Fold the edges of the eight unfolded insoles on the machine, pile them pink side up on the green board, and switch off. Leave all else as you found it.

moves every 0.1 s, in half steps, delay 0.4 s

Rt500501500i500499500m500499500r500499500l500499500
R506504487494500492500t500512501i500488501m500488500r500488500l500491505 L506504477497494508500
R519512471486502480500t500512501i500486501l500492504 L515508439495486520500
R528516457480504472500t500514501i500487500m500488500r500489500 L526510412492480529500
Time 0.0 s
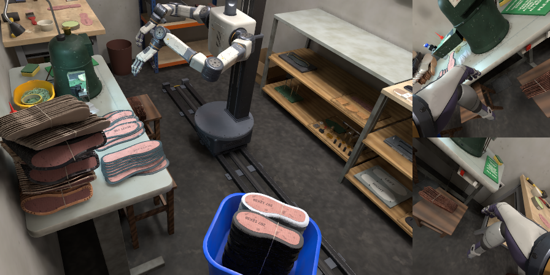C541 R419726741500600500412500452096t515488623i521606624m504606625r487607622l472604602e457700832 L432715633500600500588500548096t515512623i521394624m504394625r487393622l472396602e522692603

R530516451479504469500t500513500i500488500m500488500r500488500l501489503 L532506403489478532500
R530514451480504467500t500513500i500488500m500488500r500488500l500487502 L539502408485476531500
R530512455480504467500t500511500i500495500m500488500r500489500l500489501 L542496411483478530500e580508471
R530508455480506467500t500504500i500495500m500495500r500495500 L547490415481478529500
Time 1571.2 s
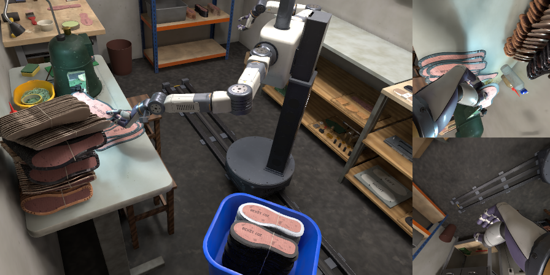C541 R573705802427531561524595480021t515529624i521564625m503565625r488565622l472567609e677664750 L416700510402489516512401502000t515464624i521449626m504449623r487449621l472451609e546667502

L490500486500510500500
L488500485500510500500
L488500485499510502500
hold
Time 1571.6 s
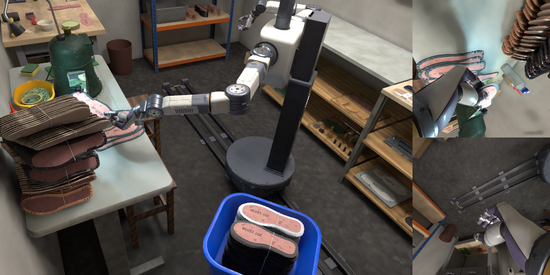C541 R573705802427531561524595480021t515529624i521564625m503565625r488565622l472567609e677664750 L414700508403489523512401501000t515464624i521450626m504449623r487449621l472451609e544667503

hold
hold
hold
hold
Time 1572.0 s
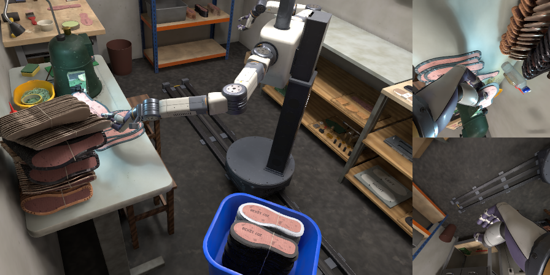C541 R573705802427531561524595480021t515529624i521564625m503565625r488565622l472567609e677664750 L412700505405488528512401501000t516464625i522450626m504449623r488449621l472451609e541668504

hold
hold
L500500500500502500500
hold
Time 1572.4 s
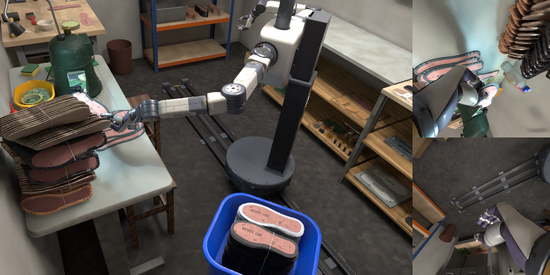C541 R573705802427531561524595480021t515529624i521564625m503565625r488565622l472567609e677664750 L412700505405488529513401501000t516464625i522450626m504449623r488449621l472451609e541668504

hold
hold
hold
L494502492498506499500
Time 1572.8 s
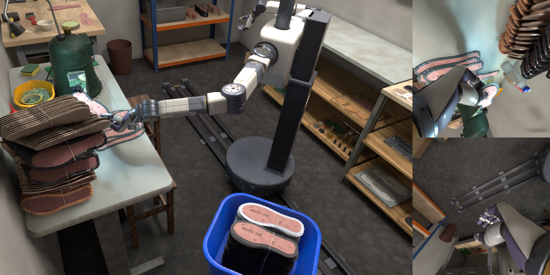C541 R573705802427531561524595480021t515529624i521564625m503565625r488565622l472567609e677664750 L412700505405488530512401501000t516464625i522450626m504448623r487449621l472451609e541668504

L488500485498512499500
L486500480498516499500
L483500481500516500500
L483502481500516500500
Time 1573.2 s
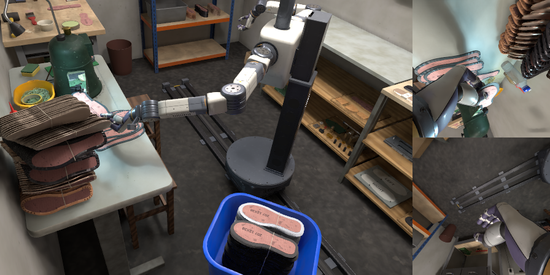C541 R573705802427531561524595480021t515529624i521564625m503565625r488565622l472567609e677664750 L412700505405488530512401501000t516464625i522450626m504448623r487449621l472451609e540668504

L483500483500516500500
L483502483500516500500
L481498487499516502500
L487496494499512502500
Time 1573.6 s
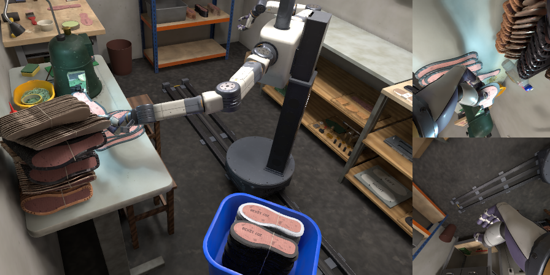C541 R573705802427531561524595480021t515529624i521564625m503565625r488565622l472567609e677664750 L409700502409489540512401500000t516464625i522450626m504449623r487449621l472451609e532667508

Lt500486496
L499500502500504500500
L500500500
L500502500500502500500
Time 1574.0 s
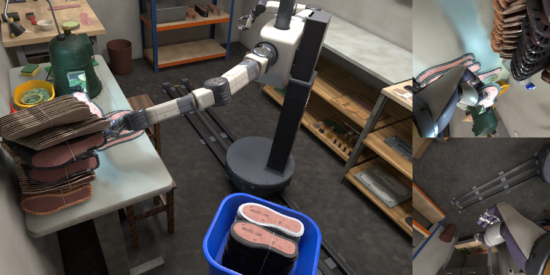C541 R573705802427531561524595480021t515529624i521564625m503565625r488565622l472567609e676664750 L406700499414489550512401499000t516464625i522450626m504449623r487449621l472451609e521667516

L501500498500502500500
hold
L502498501
L502500501
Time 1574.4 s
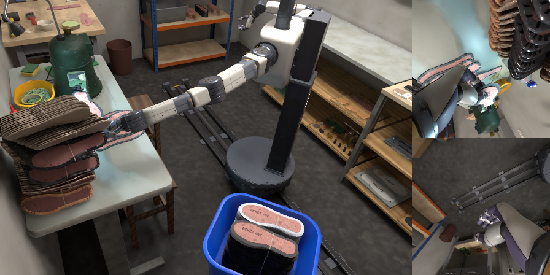C541 R574705802427531561524595480021t515529624i521564625m503565625r488565622l472567609e677664750 L405700500416489553512401498000t515464625i522450626m504448624r487449621l472451609e520668517

hold
hold
hold
hold
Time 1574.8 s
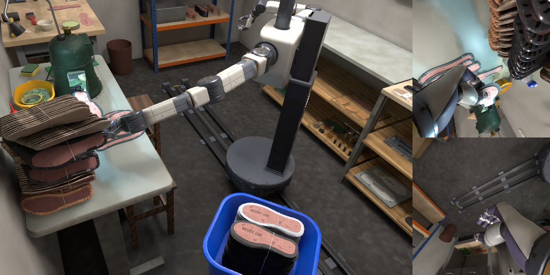C541 R573705802427531561524595480021t515529624i521564625m503565625r488565622l472567609e677664750 L406700499416489553512401498000t515464625i522449626m504448623r487449621l472451609e519668517

hold
hold
hold
hold
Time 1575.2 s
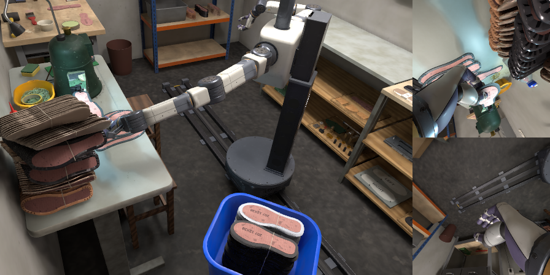C541 R573705802427531561524595480021t515529624i521564625m503565625r488565622l472567609e677664750 L406700500416489553512401498000t515464625i522449626m504449623r487449621l472451609e520668517

hold
hold
hold
hold
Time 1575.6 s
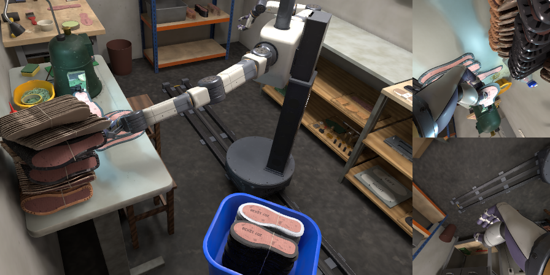C541 R573705802427531561524595480021t515529624i521564625m503565625r488565622l472567609e677664750 L406700499416489553512401498000t515464625i522449626m504448623r487449621l472451609e520668517

hold
hold
Lt501486495i498510496
hold
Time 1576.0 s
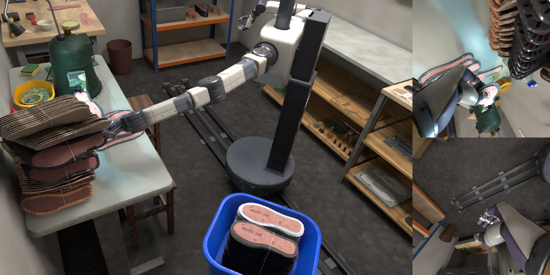C541 R573705802427531561524595480021t515529624i521564625m503565625r488565622l472567609e677664750 L406700499416489553512401498000t515463625i522449626m504448623r487449621l472451609e520668517

hold
L503500499499500502500
L503500497
L505500498499502502500
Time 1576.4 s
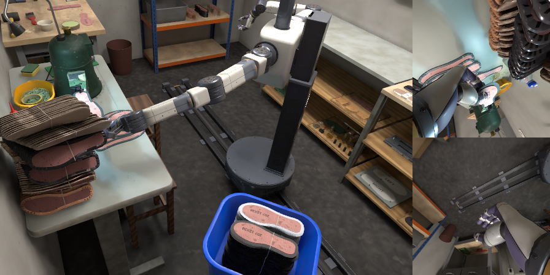C541 R573705802427531561524595480021t515529624i521564625m503565625r488565622l472567609e677664750 L406700499416489553512401498000t515463625i522449626m504448624r487449621l472451609e520668517

L506500500
L508500503
L508500503500502500500
L506500502
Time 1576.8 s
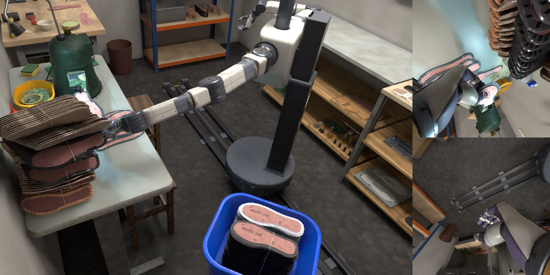C541 R573705802427531561524595480021t515529624i521564625m503565625r488565622l472567609e677664750 L406700499416488553513401498000t515463625i522449626m504448623r487449621l472451609e520668517

L504500501
L501500503
L499500504
hold
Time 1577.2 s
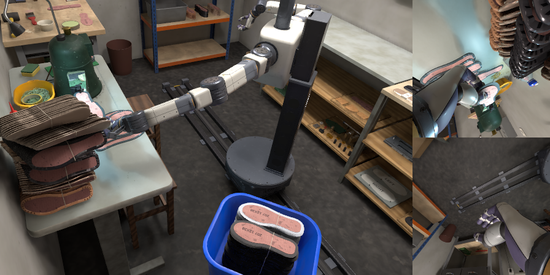C541 R573705802427531561524595480021t515529624i521564625m503565625r488565622l472567609e677664750 L407700500417488554513401498000t515463625i522449626m504448624r487449621l472451609e522667515

L496502505
hold
hold
hold
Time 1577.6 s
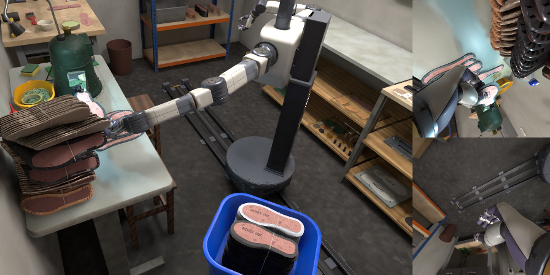C541 R573705802427531561524595480021t515529624i521564625m503565625r488565622l472567609e677664750 L408700500417488555513401498000t515463625i522449626m504448624r487449621l472451609e523667515

hold
hold
hold
hold
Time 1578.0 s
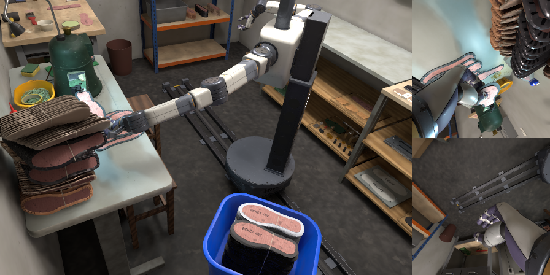C541 R573705802427531561524595480021t515529624i521564625m503565625r488565622l472567609e677664750 L407700500417488555513401498000t515463625i522449626m504448623r487449621l472451609e522667515

hold
hold
hold
hold
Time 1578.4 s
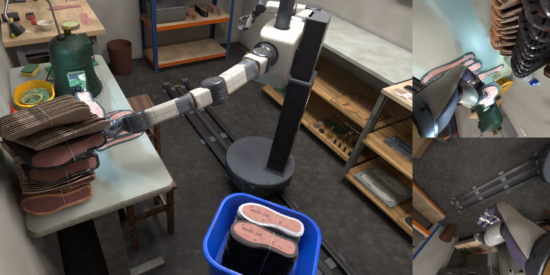C541 R573705802427531561524595480021t515529624i521564625m503565625r488565622l472567609e677664750 L407700501417488555513401498000t515463625i522449626m504448624r487449621l472451609e522667515

hold
hold
hold
hold
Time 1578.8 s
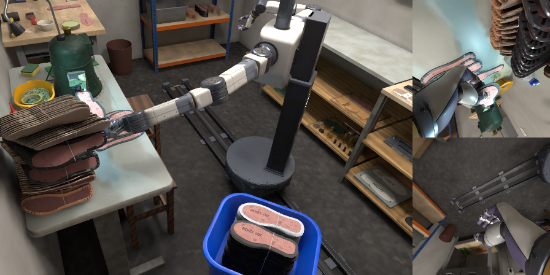C541 R573705802427531561524595480021t515529624i521564625m503565625r488565622l472567609e677664750 L407700501417488555513401498000t515463625i522449626m504448623r487449621l472451609e522667515

hold
hold
hold
hold
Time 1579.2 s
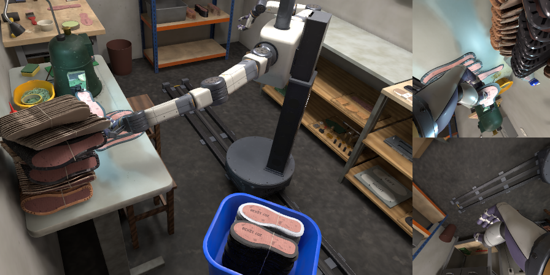C541 R573705802427531561524595480021t515529624i521564625m503565625r488565622l472567609e677664750 L407700501417488555513401498000t515463625i522449626m504448623r487449621l472451609e522667515

hold
hold
hold
hold
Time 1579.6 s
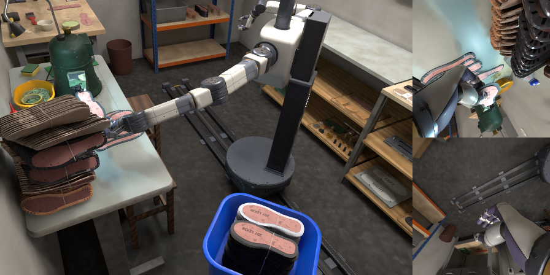C541 R573705802427531561524595480021t515529624i521564625m503565625r488565622l472567609e677664750 L407700500417488555513401498000t515463625i522449626m504448623r488449621l472451609e522667515

hold
L502498494
L508498488
L512498483
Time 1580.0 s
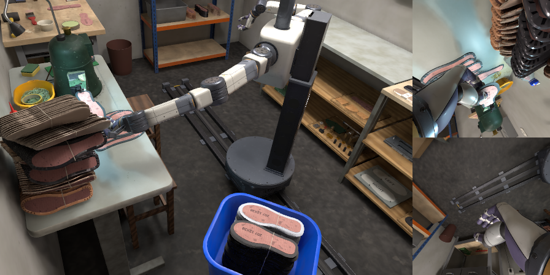C541 R573705802427531561524595480021t515529624i521564625m503565625r488565622l472567609e677664750 L407700500417488555513401498000t515463625i522449626m504448624r487449621l472451609e522667515

L515500482
L516500484
L515500486
L511498493
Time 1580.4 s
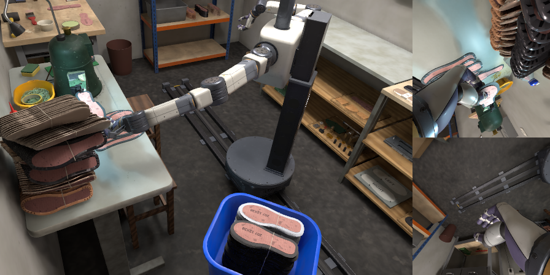C541 R573705802427531561524595480021t515529624i521564625m503565625r488565622l472567609e677664750 L408700500417488555513401498000t515463625i522449626m504448624r487449621l472451609e522667515

hold
hold
L500500500
hold
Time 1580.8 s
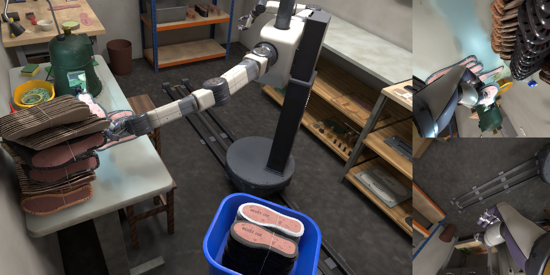C541 R573705802427531561524595480021t515529624i521564625m503565625r488565622l472567609e677664750 L411700497417488555513401498000t515463625i522449626m504448624r487449621l472451609e525667513

hold
hold
hold
hold
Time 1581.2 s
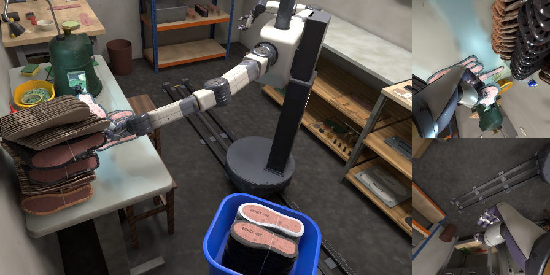C541 R573705802427531561524595480021t515529624i521564625m503565625r488565622l472567609e677664750 L411700496417488555513401499000t515463625i522449626m504448624r487448621l472451609e525667513

hold
hold
hold
hold
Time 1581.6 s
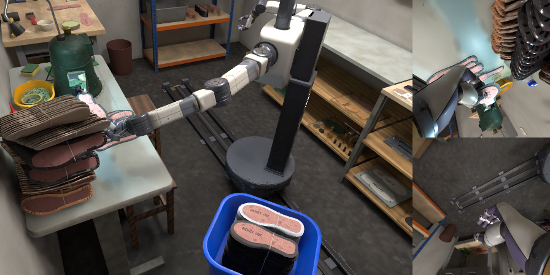C541 R573705802427531561524595480021t515529624i521564625m503565625r488565622l472567609e677664750 L411700496417488555513401498000t515463625i522449626m504448624r487448621l472451609e525667513

hold
hold
hold
hold
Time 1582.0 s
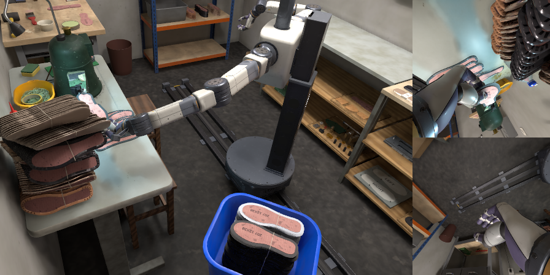C541 R573705802427531561524595480021t515529624i521564625m503565625r488565622l472567609e677664750 L411700496417488555513401498000t515463625i522449626m504448624r487448621l472451609e525667513

hold
hold
hold
hold
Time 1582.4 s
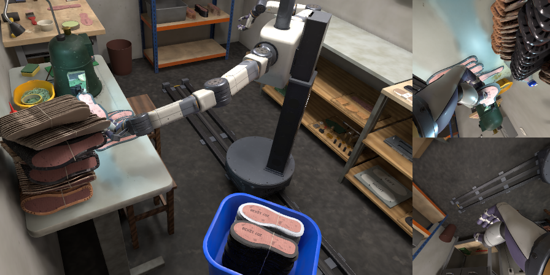C541 R573705802427531561524595480021t515529624i521564625m503565625r488565622l472567609e677664750 L411700496417488555513401498000t515463625i522449626m504448624r487448621l472451609e525667513

hold
hold
hold
hold
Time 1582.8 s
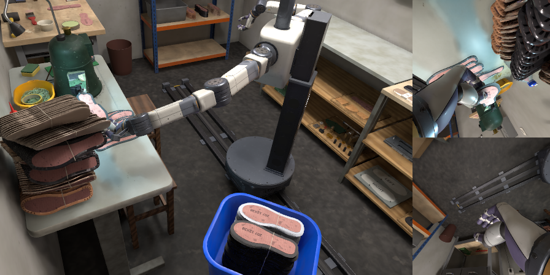C541 R573705802427531561524595480021t515529624i521564625m503565625r488565622l472567609e677664750 L411700496417488555513401498000t515463625i522449626m504448624r487448621l472451609e525667513

hold
hold
hold
hold
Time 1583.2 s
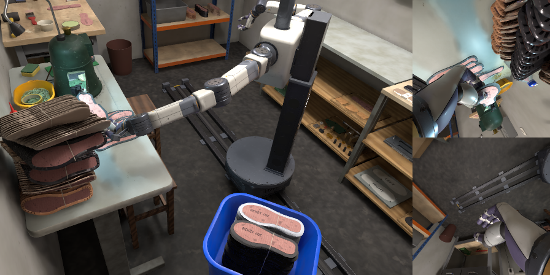C541 R573705802427531561524595480021t515529624i521564625m503565625r488565622l472567609e677664750 L411700496417488555513401498000t515463625i522449626m504448624r487448621l472451609e525667513

Lt501488496i498511496m500502500r501502499
hold
hold
hold
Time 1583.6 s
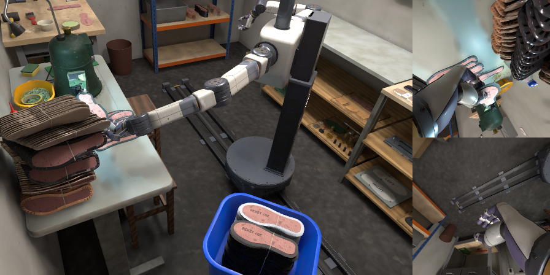C541 R573705802427531561524595480021t515529624i521564625m503565625r488565622l472567609e677664750 L411700496417488555513401498000t515463625i522449626m504448624r487448621l472451609e525667513

Lt501486495i499509496m500502498r500499501
hold
hold
Li500506498m500501500r500502499
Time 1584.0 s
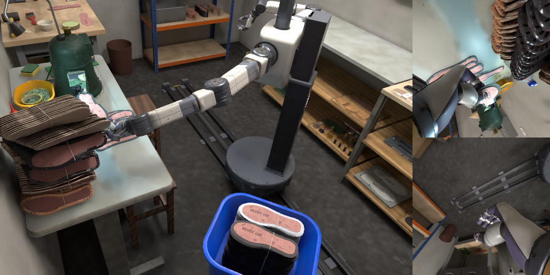C541 R573705802427531561524595480021t515529624i521564625m503565625r488565622l472567609e677664750 L411700496417488555513401498000t515464625i521450626m504449624r488450620l472451609e525667513

Lt503484495i500507497m500499501r500501500
Li499506498m500501500r500502499
Li498510496r499500500
Li498510496r500502499
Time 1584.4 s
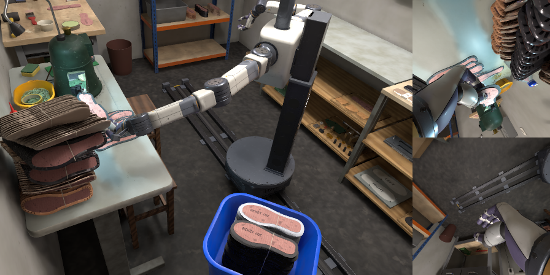C541 R573705802427531561524595480021t515529624i521564625m503565625r488565622l472567609e677664750 L411700496417488555513401498000t514465625i521452625m504450623r488448621l472451609e525667513

Lr499500500
Li500509496r500501500
hold
Lt501487495r501502499
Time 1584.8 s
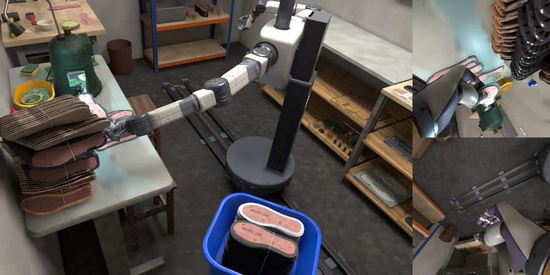C541 R573705802427531561524595480021t515529624i521564625m503565625r488565622l472567609e677664750 L411700496417488555513401498000t515464624i521449626m504449624r488449621l472451609e525667513

hold
hold
hold
L501498503501502498500
